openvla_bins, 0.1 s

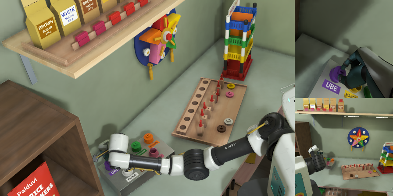R -174 279 1469, 8 75 66, -63 -48 62, 6, tips 14 31 124, 16 59 125, 7 45 63, -10 42 56, -22 42 51. Base. Camera 1250, -10 -76 -65

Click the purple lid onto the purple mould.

127 122 122 128 128 128 26 128 128 128 128 128 128 128 128 128 128 128 128 128 128 128 128 128 128
